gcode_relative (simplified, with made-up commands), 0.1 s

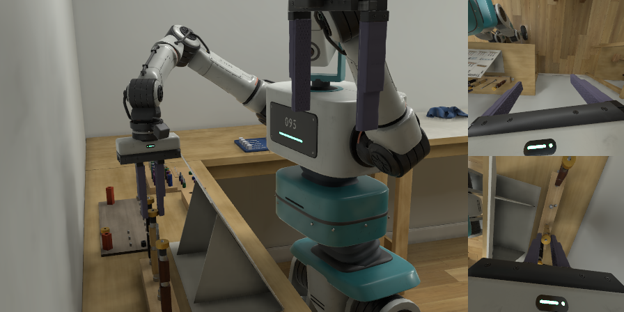R 463 -59 206, 0 0 -100, 100 -8 0, 24. L 383 485 508, 0 0 -100, 0 100 0, 128. Base. Camera 770 1033 635, -41 -87 -27, -90 43 -2

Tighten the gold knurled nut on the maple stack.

T1 G91 G1 X0.0 Y0.0 Z0.0 A0.0 B0.0 C0.0 S38.8
